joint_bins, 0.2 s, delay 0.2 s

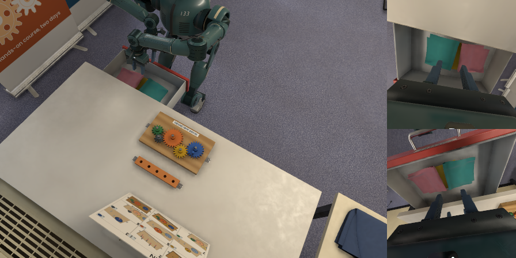R joints 125 20 -108 131 -85 71 -71, 326 -42 888, 30 0 -95, 2 100 1, 44. L joints 110 8 -102 95 -77 78 84, 419 -43 883, 12 -1 -99, -1 -100 1, 44. Torso joints 258. Base. Camera 1040 584 1955, -40 -17 -90, -50 86 6

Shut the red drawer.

127 126 128 129 131 129 145 95 130 139 130 137 131 131 125 111 128 128 128 128
